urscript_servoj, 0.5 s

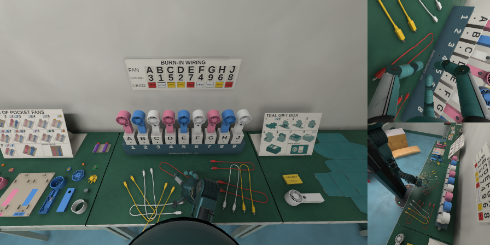R joints 20 -8 123 23 -110 -27, 431 9 104, 74 39 -55, 60 -3 80, 29, tips 0 -23 152, 20 11 152, -20 11 152. Torso joints 716. Base. Head 0 46. Camera 110 0 813, 70 0 -72, 0 -100 0
servoj([0.3561, -0.1463, 2.1507, 0.3949, -1.9150, -0.4747])
rq_move(205)
set_thumb([0.000, -0.023, 0.152])
set_index([0.020, 0.011, 0.152])
set_middle([-0.020, 0.011, 0.152])
set_torso([0.716])
set_base([0.000, 0.000, 0.0000])
set_head([0.0012, 0.7985])

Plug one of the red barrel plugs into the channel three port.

servoj([0.3136, -0.0194, 2.0187, 0.1479, -1.9285, -1.0819])
set_base([0.000, 0.000, 0.0001])
